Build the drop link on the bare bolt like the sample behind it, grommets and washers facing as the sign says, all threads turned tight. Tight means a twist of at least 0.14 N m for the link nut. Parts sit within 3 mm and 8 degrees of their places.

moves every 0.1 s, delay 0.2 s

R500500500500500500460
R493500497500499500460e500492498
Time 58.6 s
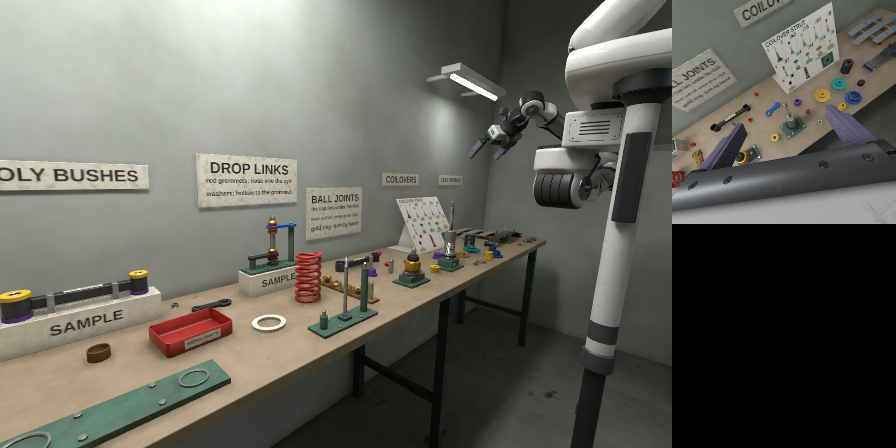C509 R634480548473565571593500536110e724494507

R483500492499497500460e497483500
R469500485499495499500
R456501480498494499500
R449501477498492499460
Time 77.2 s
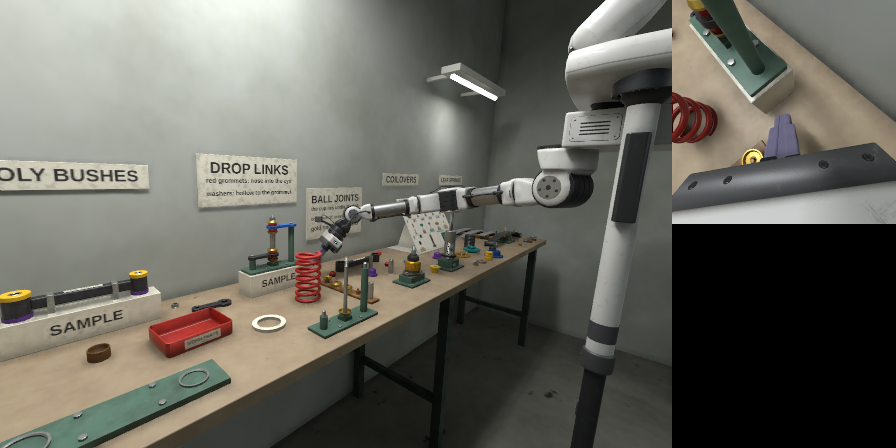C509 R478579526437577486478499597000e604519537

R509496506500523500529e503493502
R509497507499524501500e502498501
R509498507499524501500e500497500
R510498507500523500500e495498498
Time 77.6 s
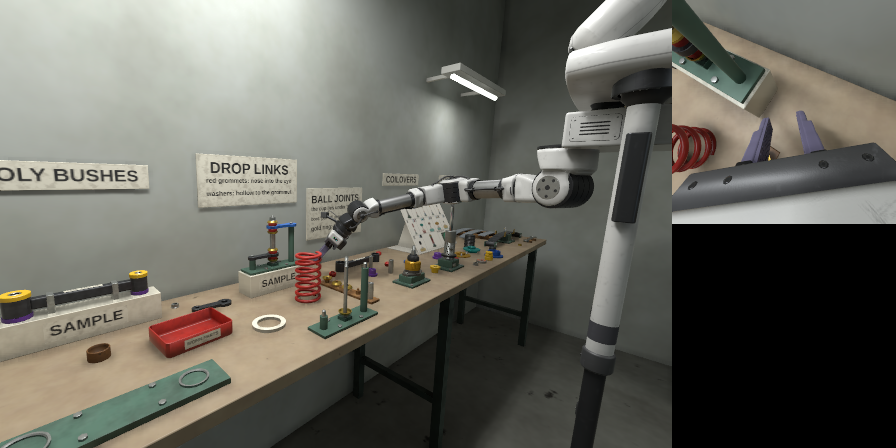C509 R482576528437577510515499599042e607511539

R510499506500523500500
R510500506500523500500
R511501506500523500500
R511500505500523500500
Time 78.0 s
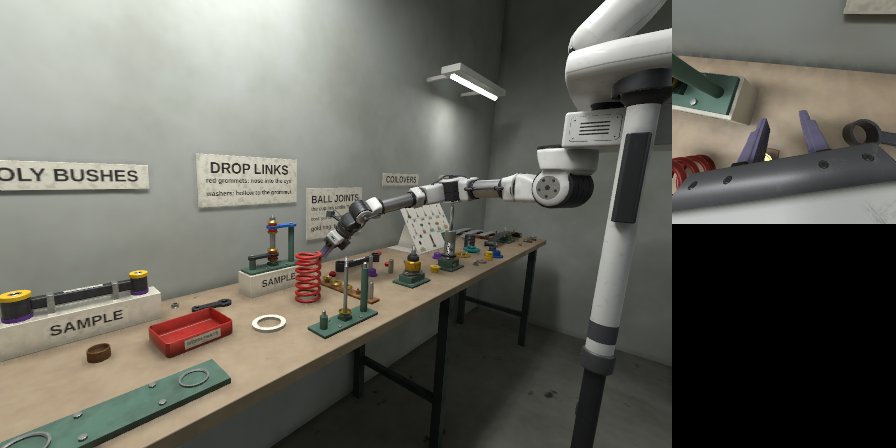C509 R487575532443576530547500588042e605512538

R511501505500523500500
R512501505500523500500
R512501505500523500500
R512501505500522500500
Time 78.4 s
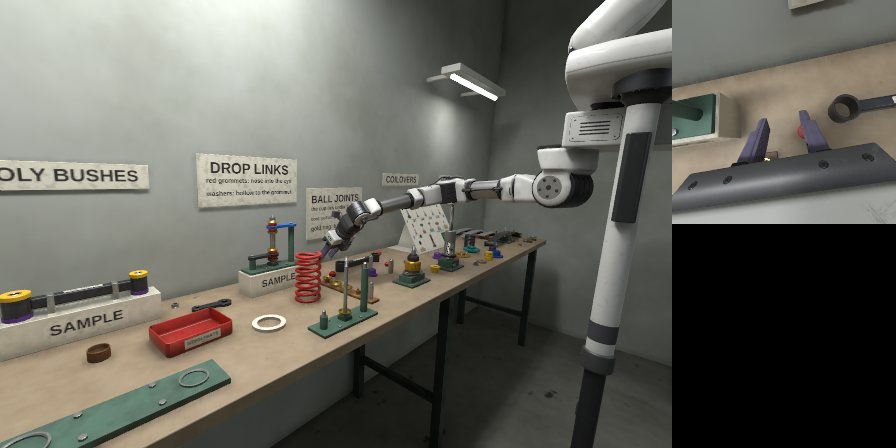C509 R491575534456576547573500568042e600513535

R511502504500521500500
R510503503500518500500
R507504503500513500500
R504504502500507500500
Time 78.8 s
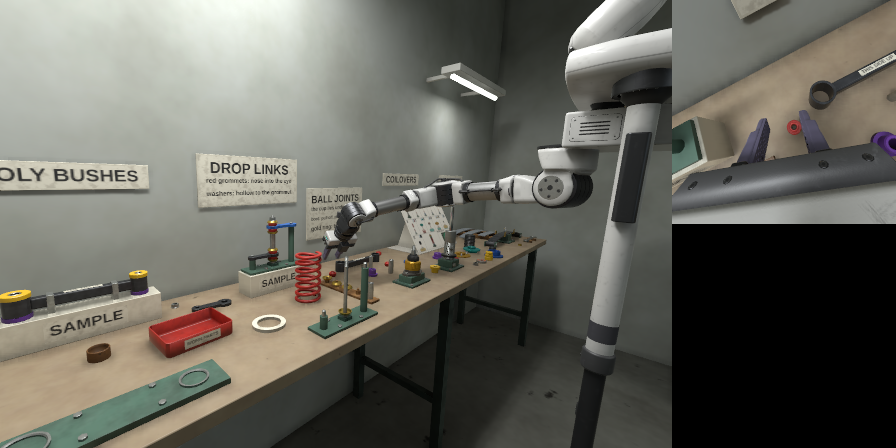C509 R496576536472576559591501542042e595515532

R502504501500503499500
R501503500500502499500
R500501500500501500500
hold
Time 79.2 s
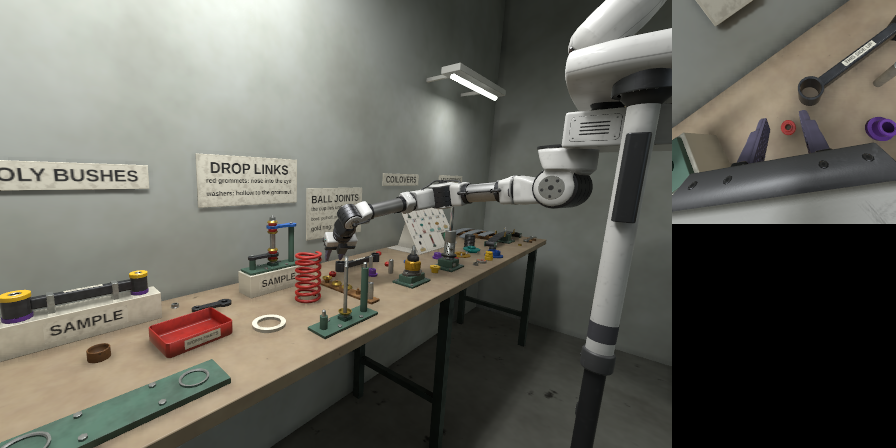C509 R498578537478576561594500533042e594516531

hold
R500500500
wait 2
R499511501
R498521503
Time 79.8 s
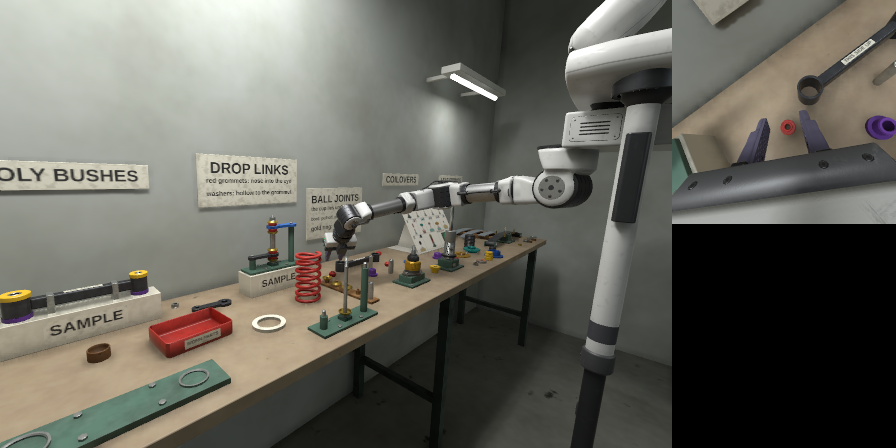C509 R498578537479576561595500532042e594516531

R498527502
R499527501
R500521500
R500514500
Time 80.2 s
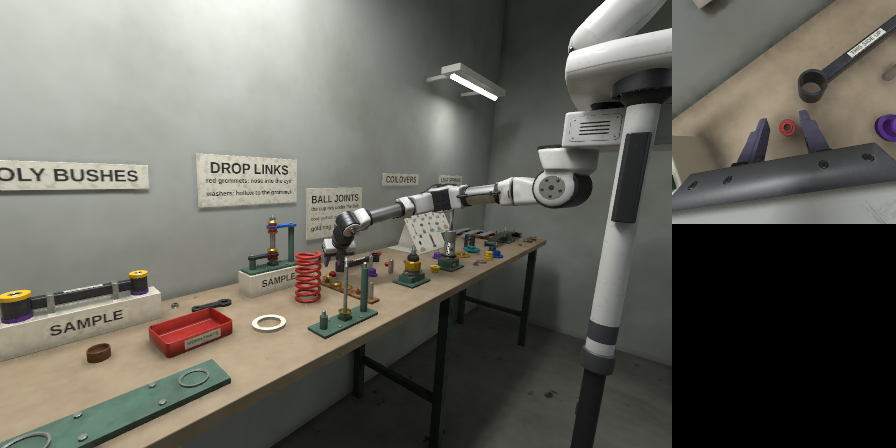C509 R497586538479576561595500532042e593521529

R500507500
hold
hold
R500500500500500499460
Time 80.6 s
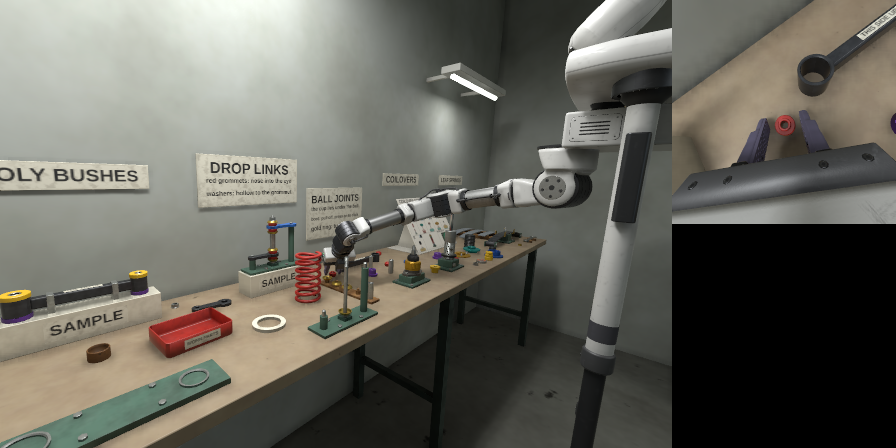C509 R497592538479576561595500532042e593523528

R500500500500500499460
R500500500500500500460
R500500500500500500463
hold
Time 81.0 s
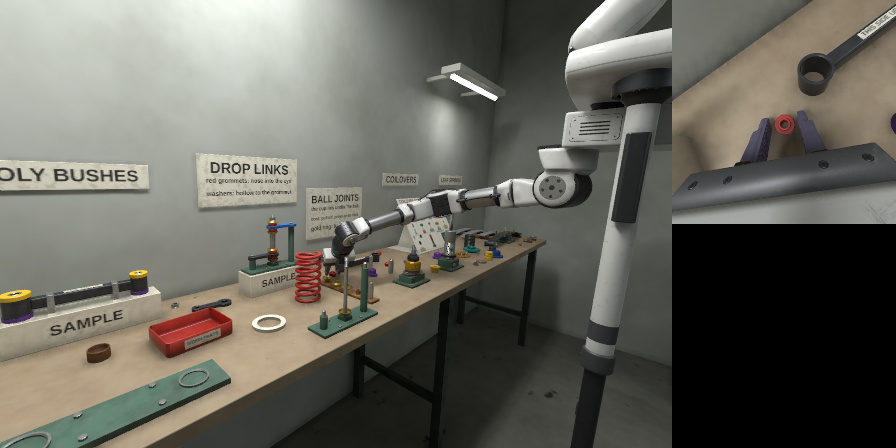C509 R497592538480576561595499532030e592523528

hold
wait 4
R500490500
R500479500
R500466501
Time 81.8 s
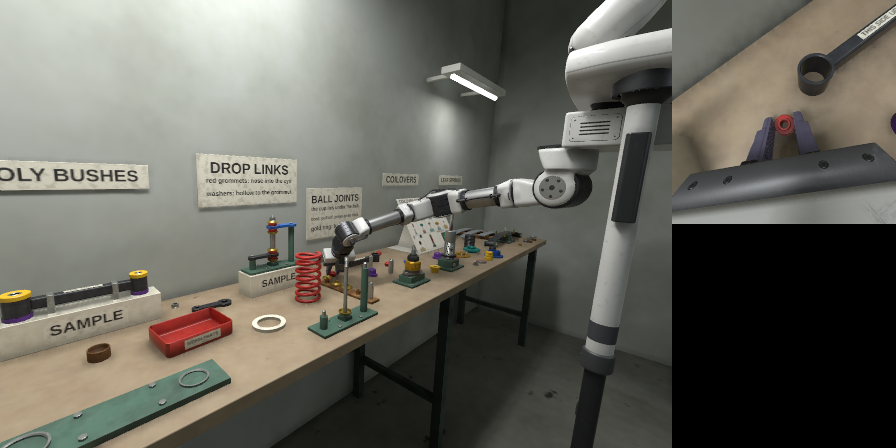C509 R497591538480576561595499532027e592522528

R501457501
R502451499
R502450498
R503450497
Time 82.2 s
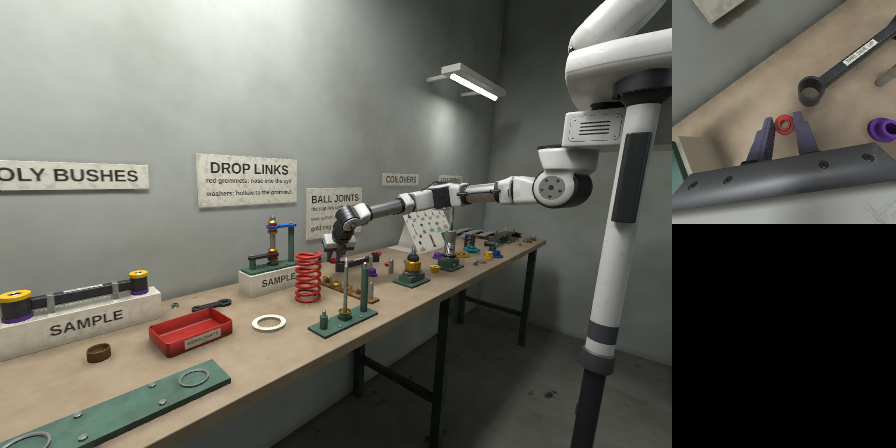C509 R497576538479576561595500532027e594517530

R505451495e504472505
R509453491e506473504
R514458485e507476504
R520474479
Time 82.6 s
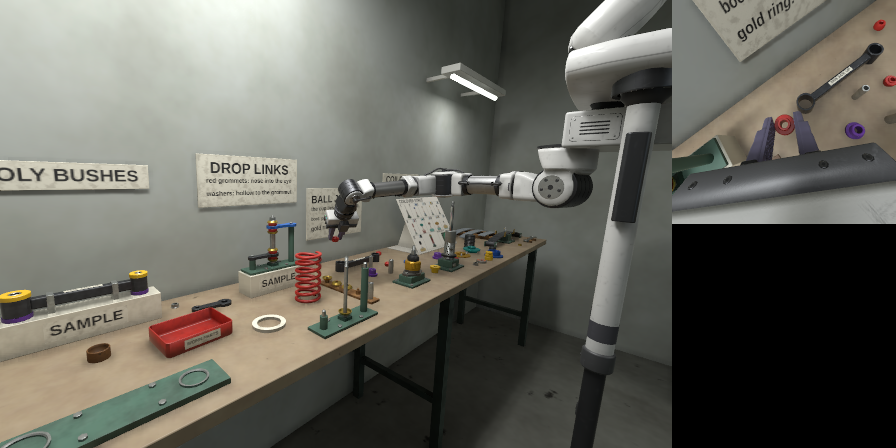C509 R500553535479576561595500532027e596503533

R523489476
R518501480
R511504488
hold
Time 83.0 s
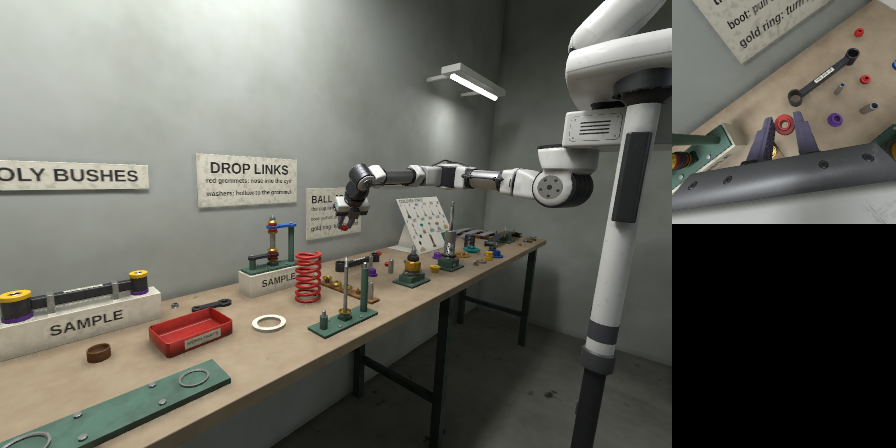C509 R508546527479576561595500533027e600499535

hold
hold
hold
B500502500
B501505500
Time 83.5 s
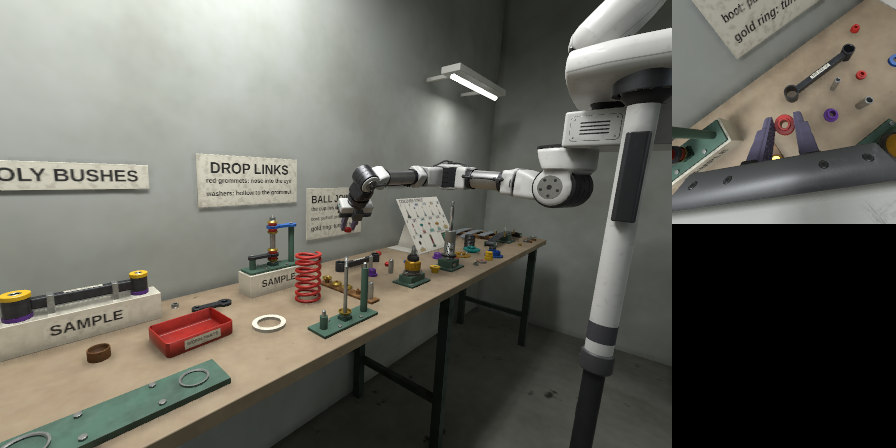C509 R510547526480577561595499532027e600499535

B501508500
B501510500
B501512500
B502515500
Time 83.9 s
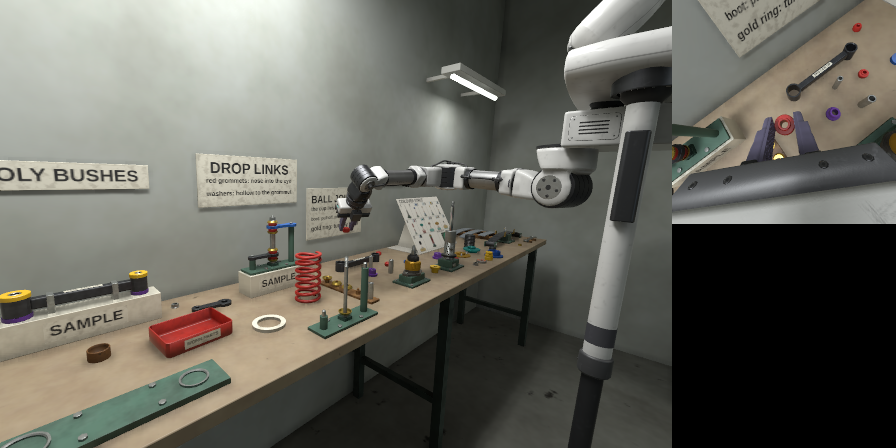C509 R508547524480577561595499532027e598499534

B502518500
B502520499
B503522499
B503524500
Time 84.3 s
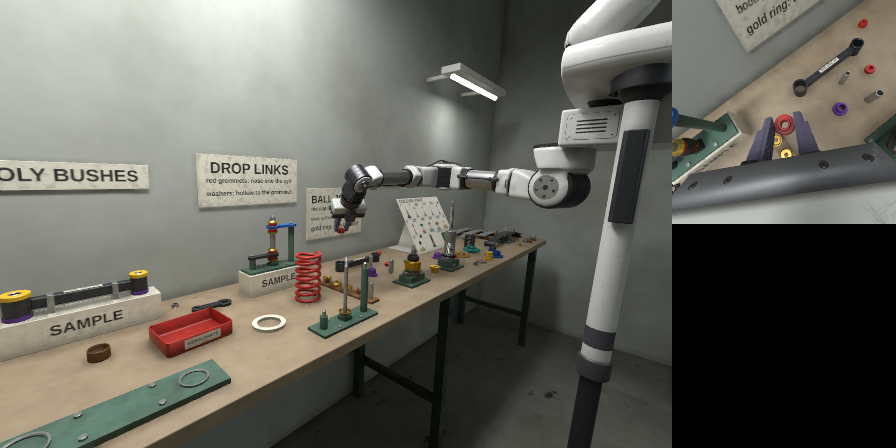C509 R502547519480577561595499532027e592499529

B503526500
R500500499 B503528500
B504531499
B504533500
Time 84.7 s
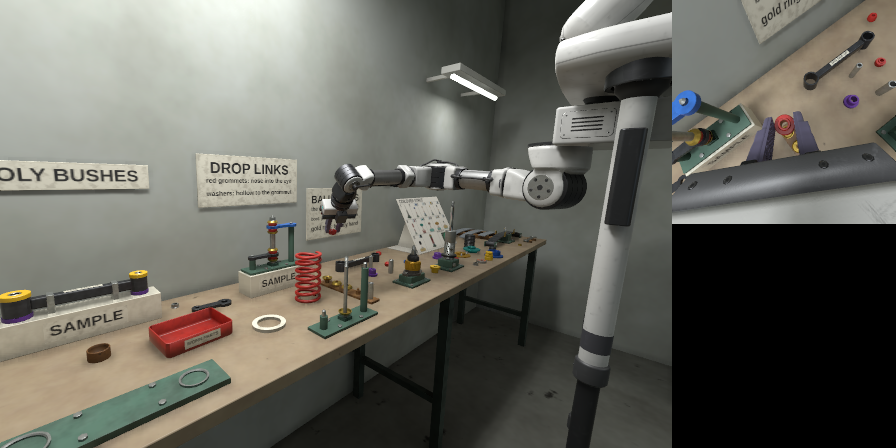C509 R495547513480577561595499532027e587499523

B504534500
B504536500
B504538499
B504539499
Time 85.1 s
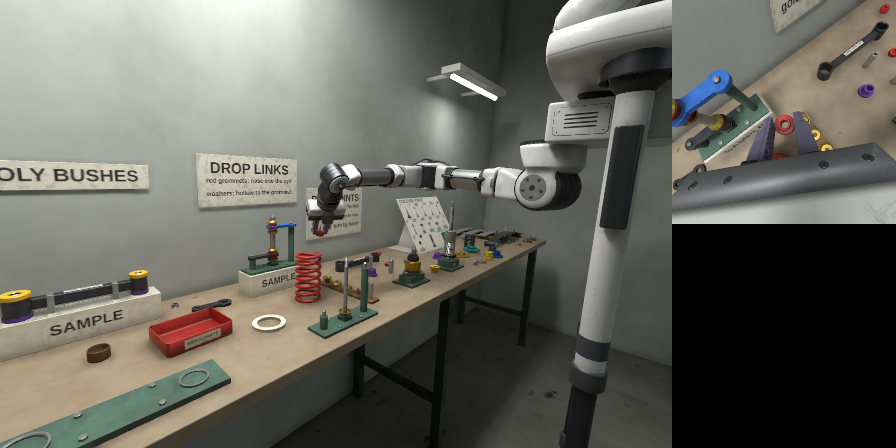C509 R484547502480577561595500532027e574499512

B505540499
B505542500
B505543500
B505544500
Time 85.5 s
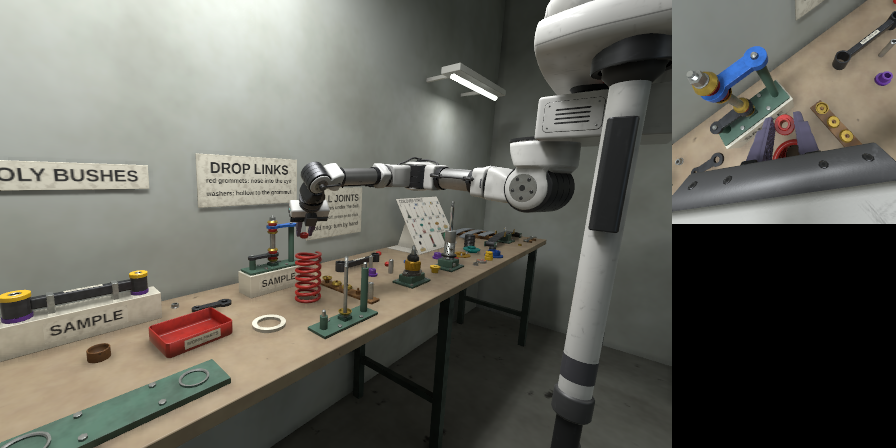C509 R471547491480577561595500532027e561499501

B505545499
B505546499
B506547499
R500500500 B506547500
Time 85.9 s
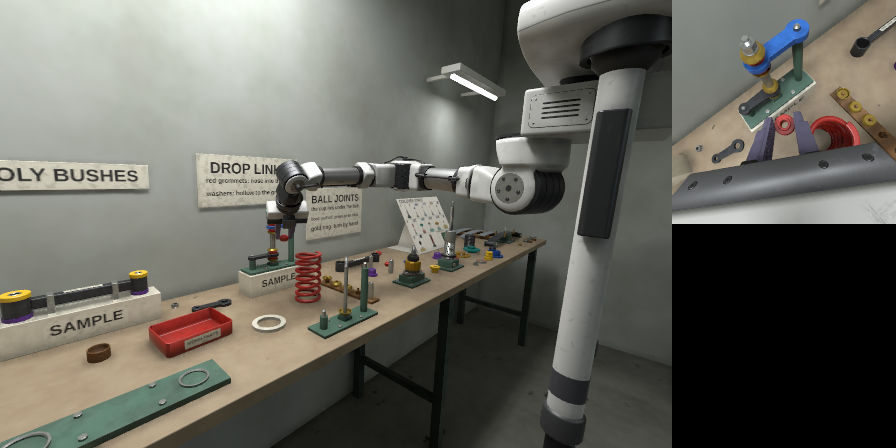C509 R457547479480577561595499532027e547499488

B506547500
B505547499
B505547499
B505548499
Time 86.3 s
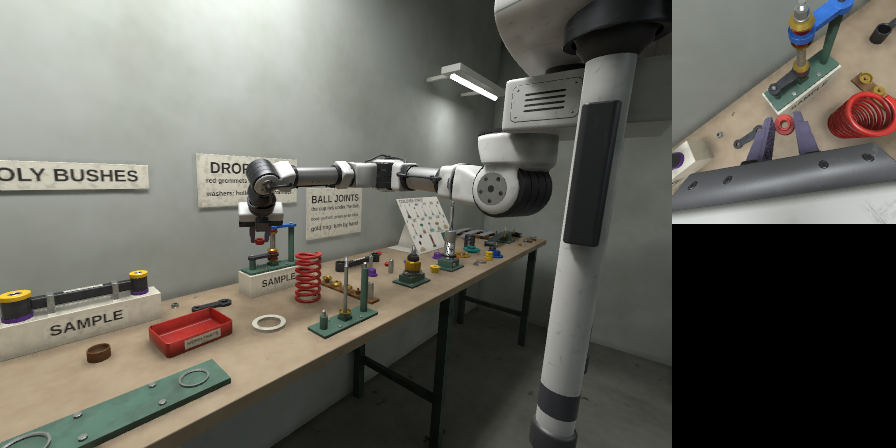C509 R442547465480577561595499532027e532499475

B506548500
B506547499
B506546499
B505546499
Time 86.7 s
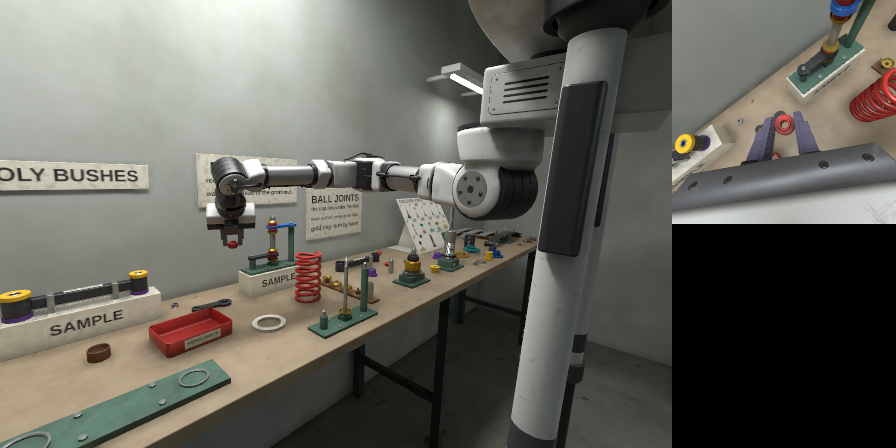C509 R427547452480577561595499531027e518499461

B505545500
B505544500
B505543500
B505542499
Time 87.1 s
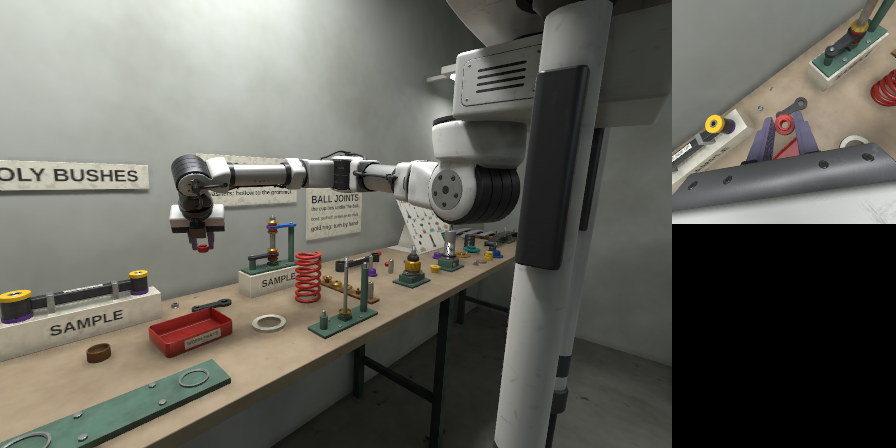C509 R413547440480577561595499531027e503499449

B505541499
B505539500
B504538500
B504536500
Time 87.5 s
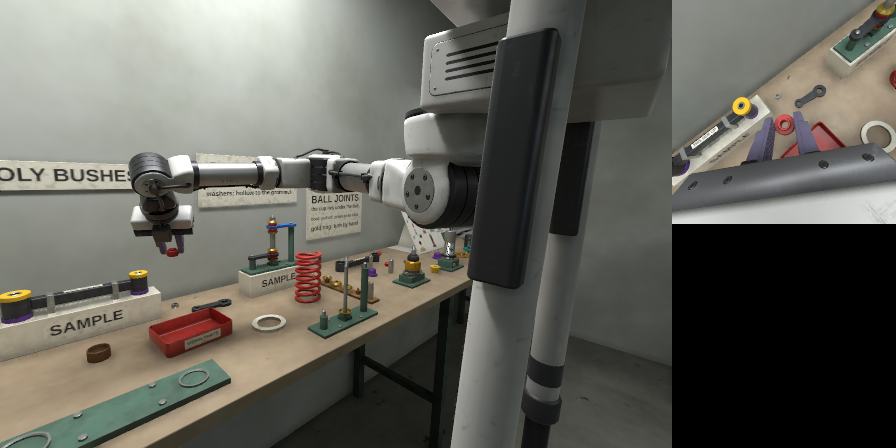C509 R400547429480577561595499531027e490499437

B504535499
B504533499
B503531499
B503529500
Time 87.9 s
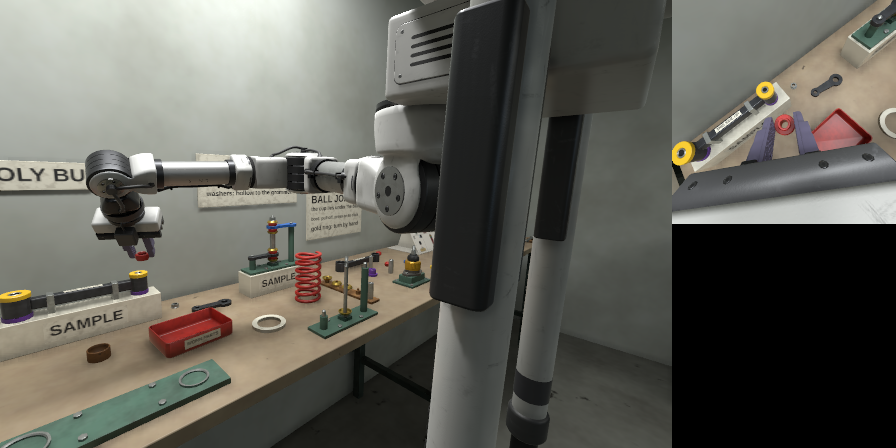C509 R389547419481577561595499531027e479499428

B503527500
B503524500
B503522500
B503520500
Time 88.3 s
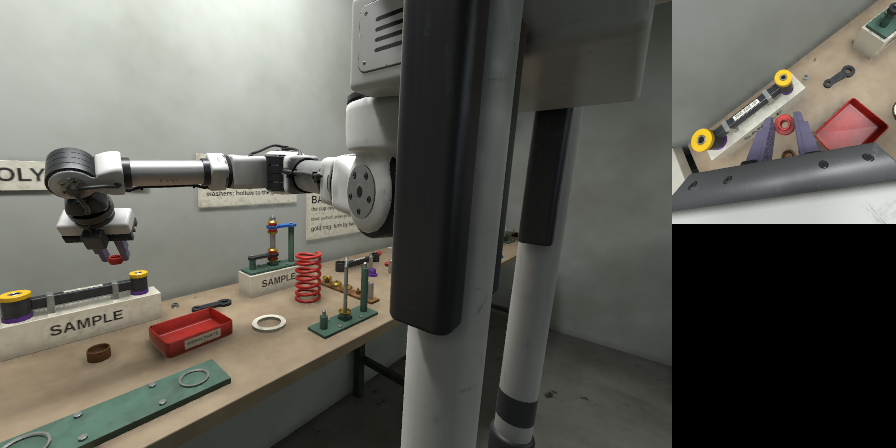C509 R381547412481577561595499531027e473499421

B502518500
B501515500
B501513500
B501510499
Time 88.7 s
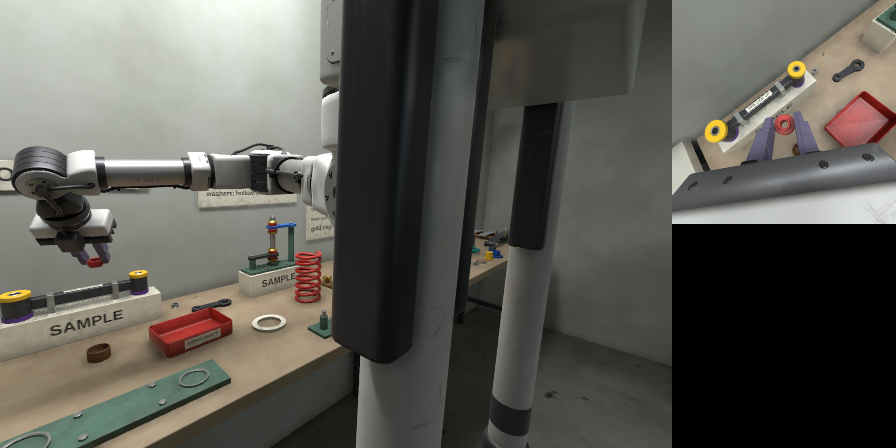C509 R375547406481577561595499531027e465499415

B501508499
B501505500
B501503500
hold
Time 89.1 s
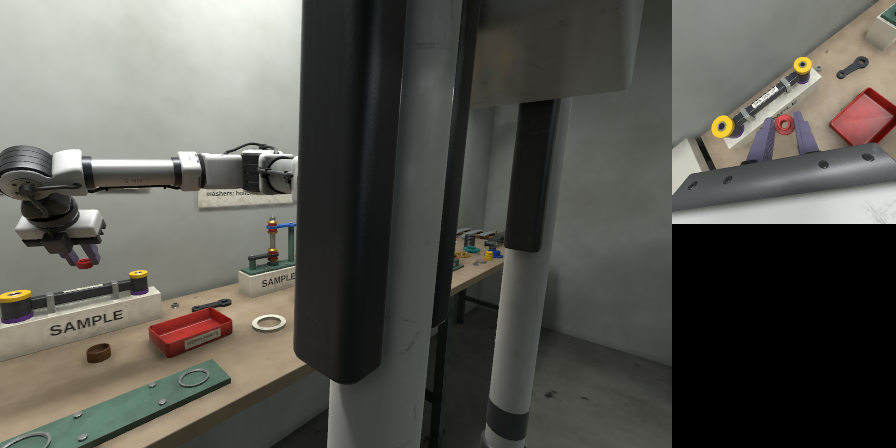C509 R372547404481577561595499531027e463499413

hold
hold
hold
R508493502500501500500
R518487504500503500500
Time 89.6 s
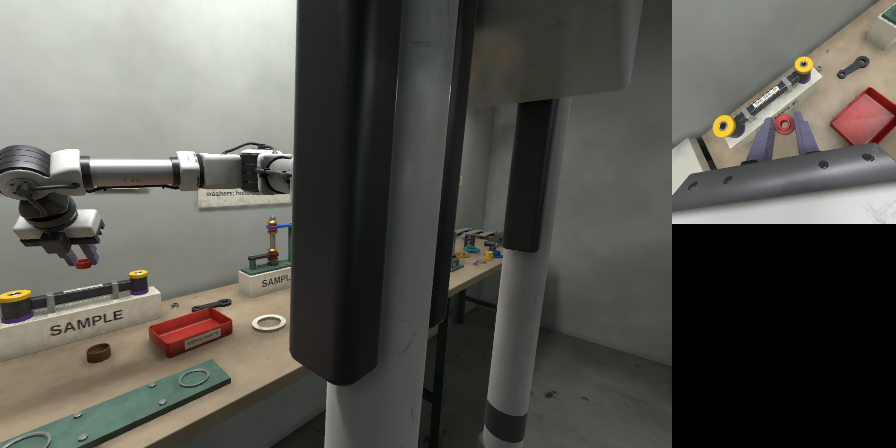C509 R372547404481577561595499531027e462499413

R533484508500506500500e524474509
R546487510500509500500e532460509
R554491512500510500500e538464509
R556494512499510499500e540468507
